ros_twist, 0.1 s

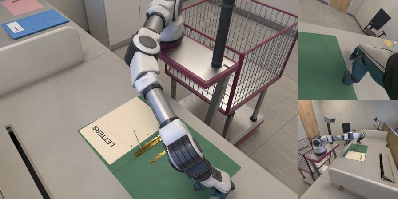R 663 562 771, 5 -5 -100, -72 69 -7, 25, tips 16 19 107, 16 75 108, 6 43 74, -10 40 66. Camera 1065 768 1555, -45 -57 -68, -78 63 -1

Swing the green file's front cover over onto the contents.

twist: {linear: {x: -0.002, y: -0.004, z: -0.059}, angular: {x: 0.00, y: 0.00, z: 0.00}}
gripper: {position: 0.025}
thumb: {thumb_x: 0.000, thumb_y: 0.000, thumb_z: 0.000}
index: {index_x: 0.000, index_y: 0.000, index_z: 0.000}
middle: {middle_x: 0.000, middle_y: 0.000, middle_z: 0.000}
ring: {ring_x: 0.000, ring_y: 0.000, ring_z: 0.000}
